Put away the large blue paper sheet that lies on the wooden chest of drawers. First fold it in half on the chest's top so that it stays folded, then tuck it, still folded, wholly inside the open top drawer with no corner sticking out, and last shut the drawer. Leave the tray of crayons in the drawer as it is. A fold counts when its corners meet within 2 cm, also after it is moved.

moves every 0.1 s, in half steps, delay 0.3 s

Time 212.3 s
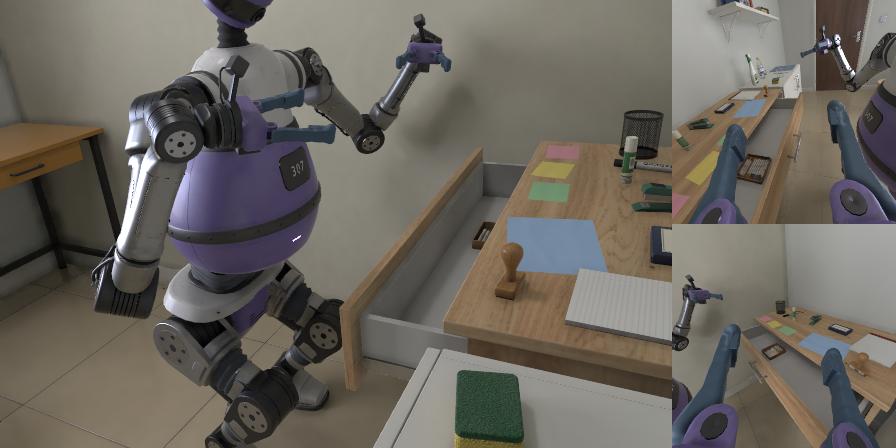C524 R490549464589507546541533415100e403615454 L549554596482509402402489517100e515613668

hold
R530514503496506511500
R579536510490514526500
R606548516485520535500e518424435
R609550514484522537500e548422435
R606550512484524537500e587438452
R609552511483524539500e620452474
R612550513483524539500e639458494
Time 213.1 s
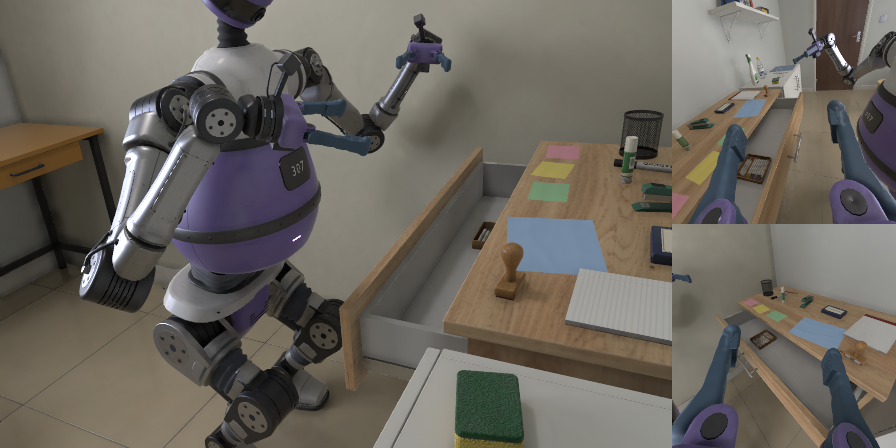C524 R510559467589532533522532408100e408601442 L549554596482509402402489517100e515613669

R611550515483524539500e645462511
R611550515483524539500e644460526
R611550515483524539500e639458542
R609550514482524540500
R605552509481524542500
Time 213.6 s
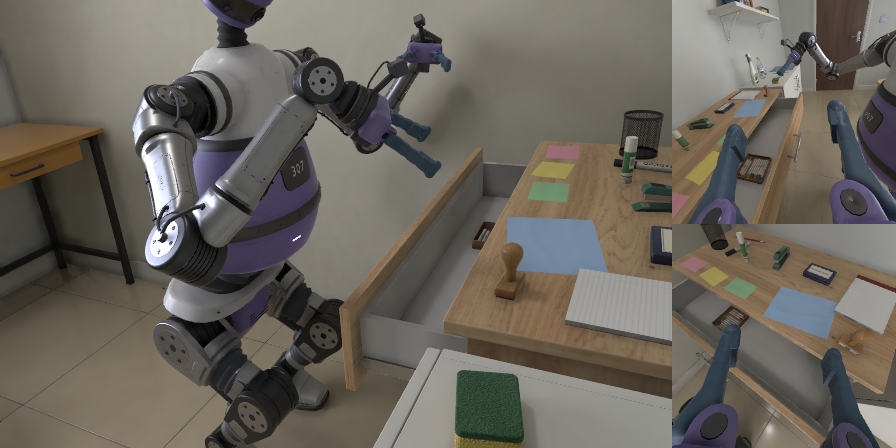C524 R537571470577563509495521402100e436591440 L549554596482509402402489517100e515613668

R597548499484520532500
R585544493491510516500
R576544483
R569546475
R558540475
